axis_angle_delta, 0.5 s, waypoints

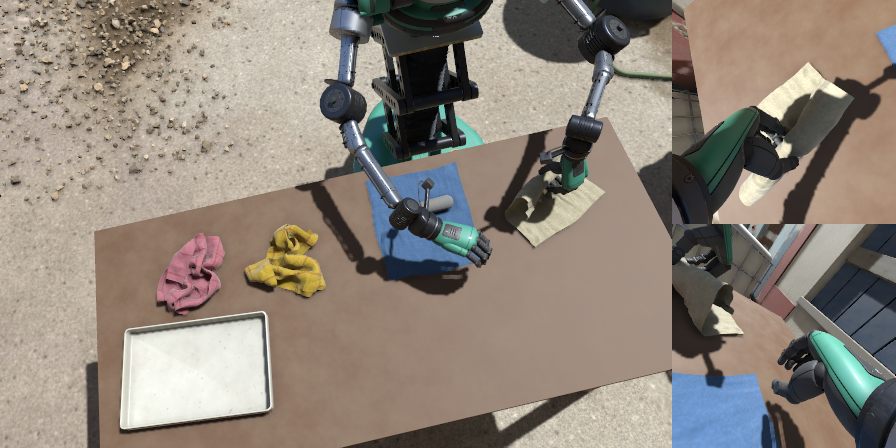R 705 -88 873, 25 40 -88, 47 75 47, 24, tips 15 27 124, 21 66 125, 4 66 125, -13 67 122, -27 69 109. L 555 158 869, -47 -18 -87, -83 -27 50, 24, tips 18 -25 125, 22 -64 127, 4 -64 127, -12 -58 121, -27 -55 109. Base. Camera 1146 -445 2154, -42 3 -91, 21 97 -7

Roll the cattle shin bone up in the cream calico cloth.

right position: 0.0 0.0 0.0; gripper: 2.4; thumb: 0.0 -0.1 0.0; index: 0.0 0.1 0.0; middle: 0.0 0.1 0.0; little: -0.1 -0.1 0.0
left position: -1.9 -0.9 -0.9; rotation: 0.36 -0.93 0.03 16.9; gripper: 1.0; thumb: 0.0 -2.8 -0.9; index: -0.1 1.8 -0.6; middle: 0.0 1.2 -0.4; ring: 0.0 0.1 0.0; little: 0.0 0.0 0.0
base: 0.0 0.0 0.0
